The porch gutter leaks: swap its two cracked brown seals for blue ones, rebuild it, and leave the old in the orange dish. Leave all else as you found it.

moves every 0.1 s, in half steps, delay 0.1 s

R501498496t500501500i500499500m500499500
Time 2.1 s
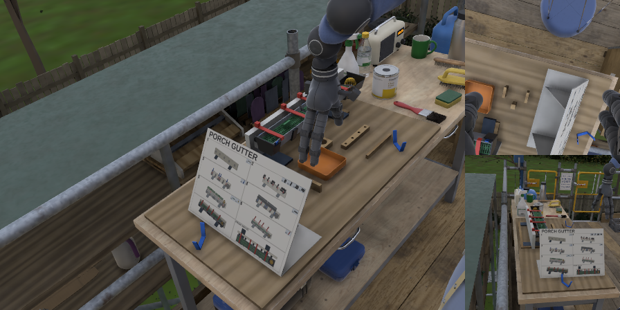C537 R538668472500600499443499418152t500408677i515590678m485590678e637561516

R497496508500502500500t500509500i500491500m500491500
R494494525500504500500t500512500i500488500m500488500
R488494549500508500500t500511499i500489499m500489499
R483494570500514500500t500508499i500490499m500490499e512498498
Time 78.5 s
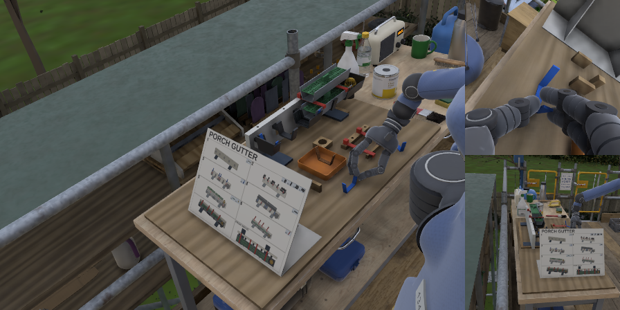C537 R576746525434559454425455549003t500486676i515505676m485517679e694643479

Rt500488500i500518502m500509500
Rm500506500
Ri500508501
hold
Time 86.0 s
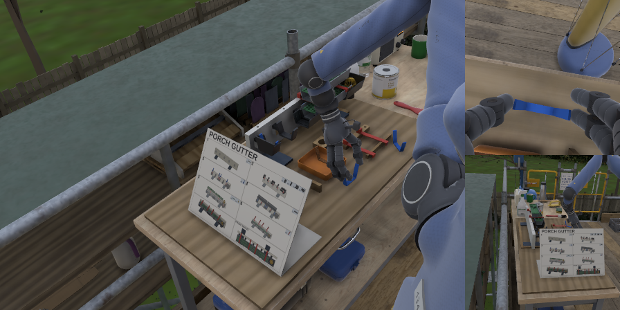C537 R568735518530589467436494424075t500450677i515547678m485549678e622585512

R491428529500536502500
R488436539500538502500
R486444546498538500500i500501500e499490494
R483452554498538500500t500501500i500500499e476482496
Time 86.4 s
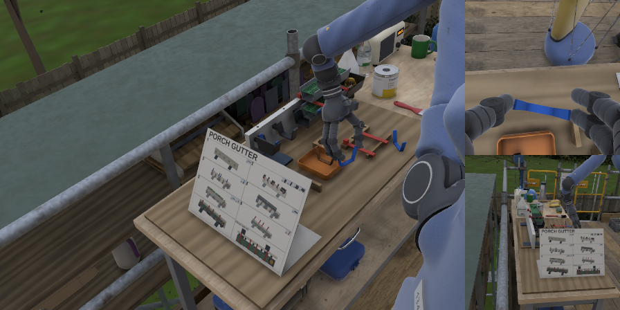C537 R566719524521590461419494442075t500450677i515547678m485549678e628578505

R480460560500538500500t500500499i500501500e477492502
R478468563500540500500t500501500i500499500e488512514
R479476566500540500500e494530523
R479484568500538500500
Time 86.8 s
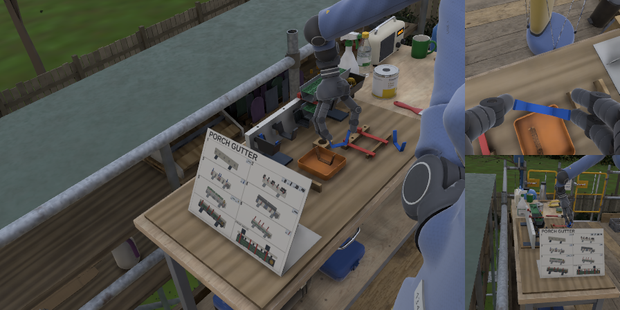C537 R561709538507589456405493471075t500451676i515547678m485549678e626575505

R477490567502538500500
R475492567502538500500
R477494567502538500500t500501500
R477496567500538500500
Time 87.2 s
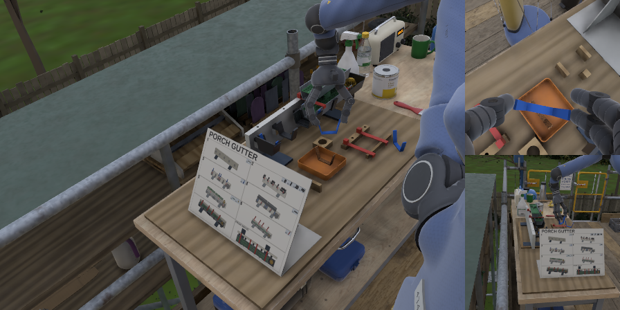C537 R556707552496589455400494496074t500451677i515546678m485549678e627583509

R477498567500538502500t500499500i500502500
R475498567502538502500
R477498567502538500500t500501500i500499500m500498500
R477498567502538500500i500499500
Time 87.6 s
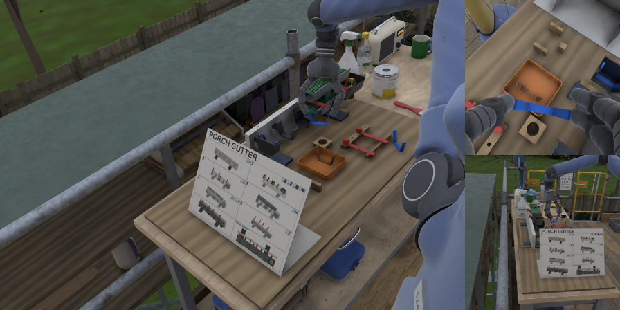C537 R550706567483589458403493525074t500451677i515547678m485549678e627592514

R475498567502538500500
R475498569502536500500
R475500567502528500500
R476506559502522500500
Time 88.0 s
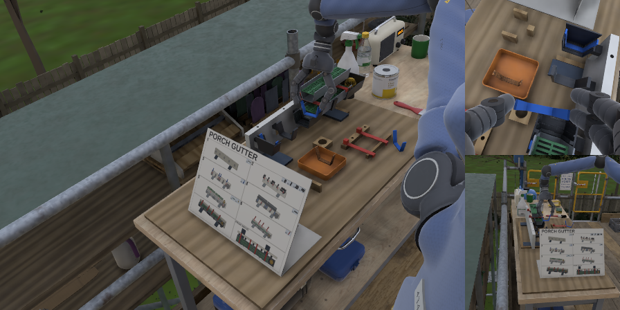C537 R544706585471589465416494554073t500452677i515547678m485548678e626601518

R486526534
R496546512502504500500
R502548498
R503538496t500499500i500502500m500501500
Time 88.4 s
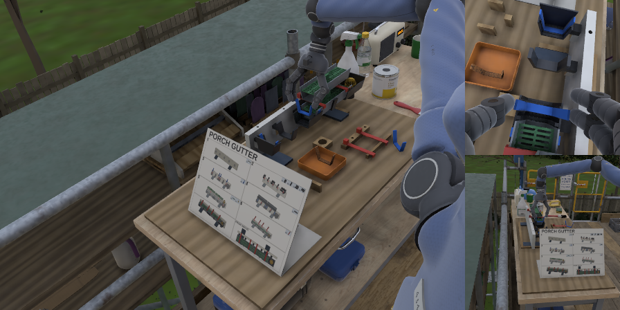C537 R540712594468589468422494562073t500452677i515547678m485548678e622608522

R503520496t500501500i500499500m500499500
R501506496
hold
hold
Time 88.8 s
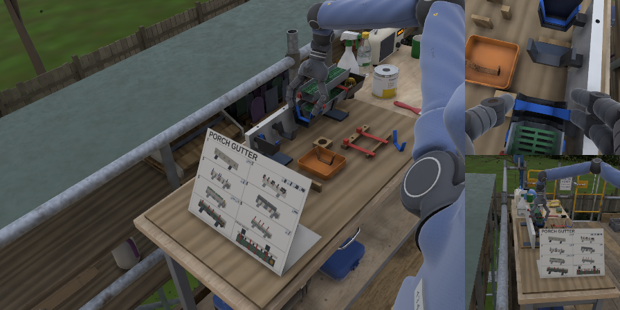C537 R540718594467589469422493562074t500451677i515547678m485548678e623611523

hold
hold
R501500496
R501502496
R501504496
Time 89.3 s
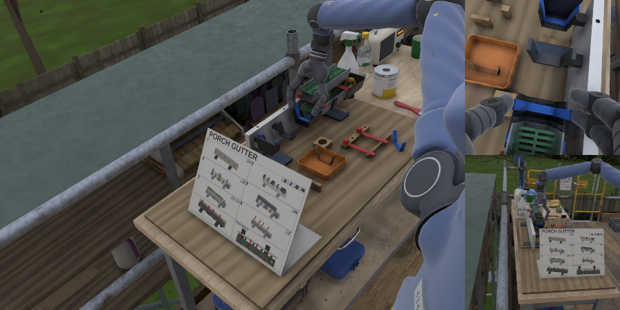C537 R540718594467589469422493562075t500451677i515546678m485550679e623611523

R501502496
R503502496
R503502496
R501502496
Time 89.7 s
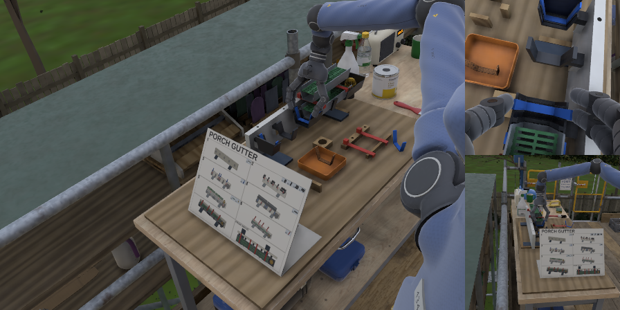C537 R540720594468589469422493562075t500450677i515546678m485550679e623612523

R501504496
R503508496
R503508496t500502500m500497500
R503504496t500501500m500499500
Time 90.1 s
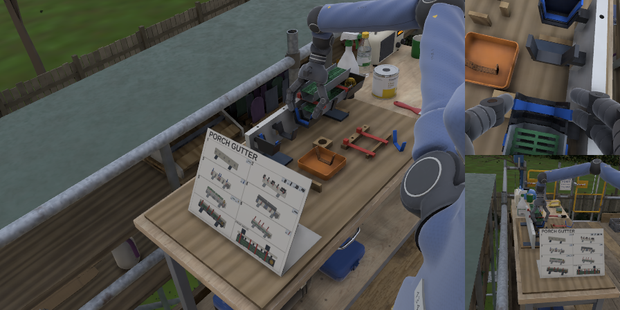C537 R540722594468589469422493562076t500450677i515546678m485551679e623613523

Rt500499500i500501500m500501500
Rt500498500i500503500m500503500
R503498496t500496500i500504500m500504500
Rt500495500i500505500m500505500
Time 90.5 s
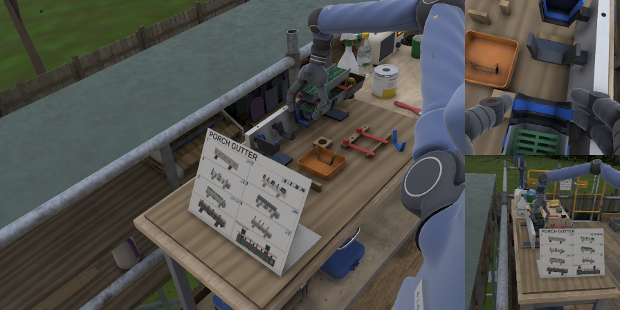C537 R540722594467589469422493562077t500449677i515547678m485551679e623613523

Rm500506500
Rt500498500m500506500
Rm500507500
R500494498m500508500
R500480498m500508500
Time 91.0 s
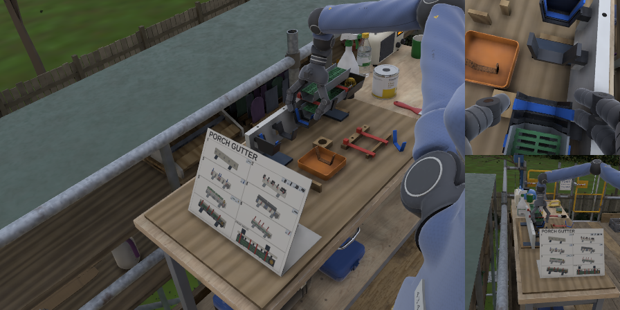C537 R541722594467589469422493562085t500445677i515551678m485552679e624613523

R500458498503500496500t500503499i500499500m500503499
R506428503508502491500i500497500m500497499
R512408512513506484500t500504499i500496500m500492499
R525408532518510479500t500504500i500496500m500493500
